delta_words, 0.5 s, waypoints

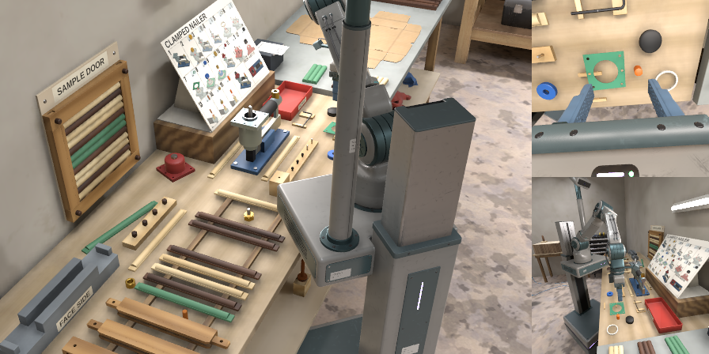R 234 1052 1892, 0 100 0, 42 0 91, 72. Base. Camera 1179, 0 59 81, 100 1 0

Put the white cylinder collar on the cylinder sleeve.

R right 90 down 67 away 72 tipaway 0 B500500500
